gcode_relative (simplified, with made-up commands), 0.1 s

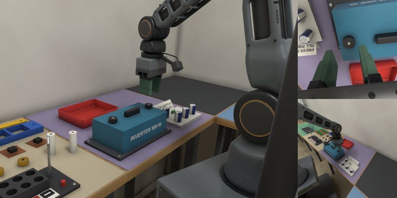R 435 35 139, 0 -1 -100, -33 94 -1, 38. Base. Camera -208 537 378, 75 -58 -32, -59 -80 7

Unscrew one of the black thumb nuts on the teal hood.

G4 P0
